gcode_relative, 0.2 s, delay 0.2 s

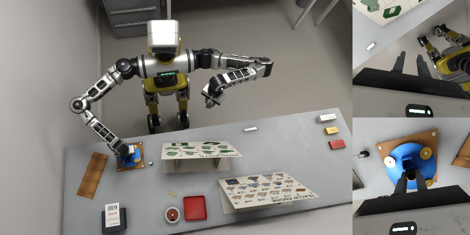R 438 -300 72, 0 0 -100, 1 -100 0, 23. L 289 201 328, 0 0 -100, -71 -70 0, 31. Base. Camera 725 -71 1329, -36 7 -93, 16 99 2

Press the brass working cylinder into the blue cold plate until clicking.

T1 G91 G1 X-0.1 Y0.0 Z0.0 A-0.1 B-0.3 C0.0 S37.6
